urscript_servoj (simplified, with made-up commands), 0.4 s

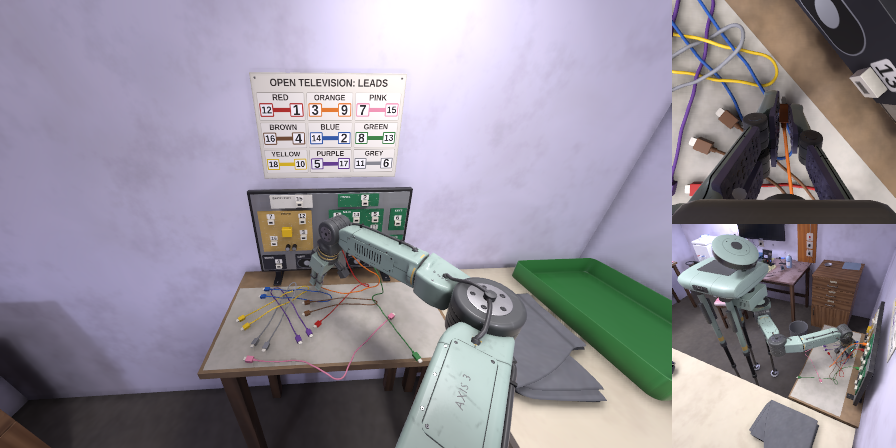R joints 49 98 -89 92 98 -70 -6, 837 24 50, 25 23 -94, 74 -67 4, 8. Torso joints 606. Base. Head -3 27. Camera 247 -5 566, 89 -5 -45, -5 -100 0
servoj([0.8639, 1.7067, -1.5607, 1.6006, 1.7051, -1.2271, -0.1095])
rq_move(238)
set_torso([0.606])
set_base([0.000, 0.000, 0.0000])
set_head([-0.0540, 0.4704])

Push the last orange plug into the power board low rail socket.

servoj([0.8917, 1.7164, -1.5385, 1.6213, 1.7186, -1.2446, -0.1138])
rq_move(255)
set_base([0.000, 0.000, 0.0001])
